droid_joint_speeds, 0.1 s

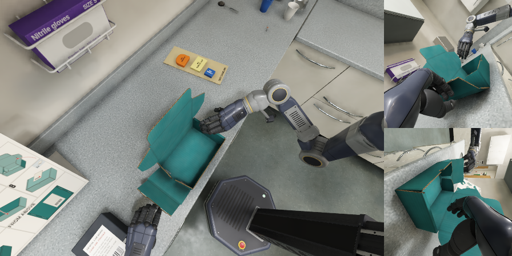R joints 19 7 -18 113 44 -78 -104, 480 -100 120, 73 5 -69, -6 100 1, 85, tips 15 -2 124, 21 96 126, 4 99 126, -13 96 121, -28 97 106. L joints 68 31 -46 66 101 -97 -92, 455 264 82, 24 -63 -74, -26 69 -68, 6, tips 15 -36 124, 21 -57 125, 4 -57 125, -12 -58 121, -27 -60 110. Torso joints 670. Base. Camera 410 200 694, 18 -37 -91, -83 -55 6

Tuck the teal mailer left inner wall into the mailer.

[-0.03, -0.01, -0.03, 0.01, -0.12, 0.08, 0.02, 0.19, 0.000, 0.018, -0.001, 0.000, -0.016, -0.002, 0.000, -0.013, 0.000, 0.000, -0.026, 0.000, 0.000, -0.015, 0.013, 0.01, -0.01, 0.00, 0.01, 0.00, 0.00, 0.00, 0.94, 0.000, 0.000, 0.000, 0.000, 0.000, 0.000, 0.000, 0.000, 0.000, 0.000, 0.000, 0.000, 0.000, 0.000, 0.000, 0.000, 0.000, 0.000, 0.00]
